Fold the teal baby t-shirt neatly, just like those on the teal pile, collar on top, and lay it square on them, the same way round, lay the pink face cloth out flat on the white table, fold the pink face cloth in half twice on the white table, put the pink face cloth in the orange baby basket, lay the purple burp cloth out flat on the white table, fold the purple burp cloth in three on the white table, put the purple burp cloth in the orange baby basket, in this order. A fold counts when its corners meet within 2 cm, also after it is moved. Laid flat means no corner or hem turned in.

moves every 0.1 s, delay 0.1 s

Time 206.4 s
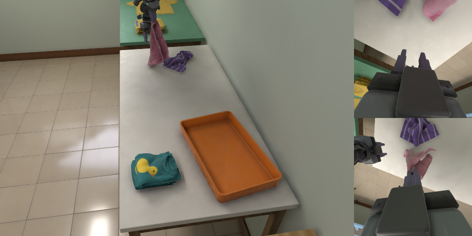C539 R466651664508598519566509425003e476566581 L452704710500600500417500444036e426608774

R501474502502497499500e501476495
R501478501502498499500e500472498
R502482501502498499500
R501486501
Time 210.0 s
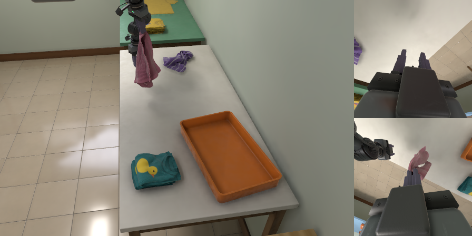C539 R460634578509597524570511430003e469552492 L445704624500600500417500444036e418607688

hold
hold
hold
hold
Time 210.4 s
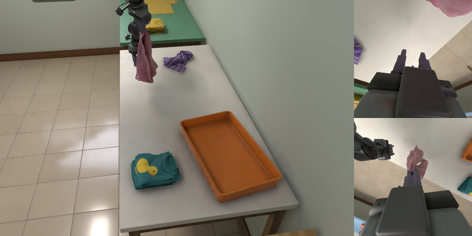C539 R460634579509597524570511430003e469552493 L445704625500600500417500444036e418607689

hold
hold
hold
hold
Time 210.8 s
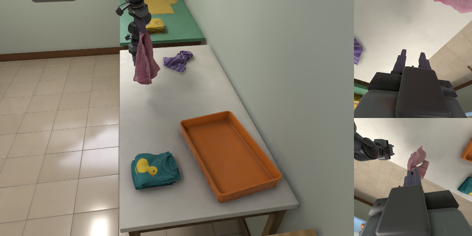C539 R460634579509597524570511430003e469552493 L445704625500600500417500444036e418607689

hold
hold
hold
hold
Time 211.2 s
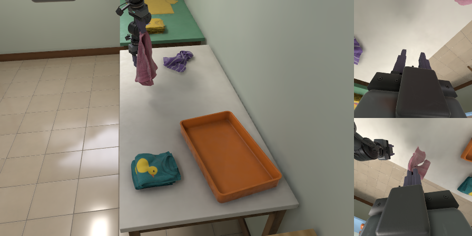C539 R460634579509597524570511430003e469552493 L445704625500600500417500444036e418607689

hold
hold
hold
hold
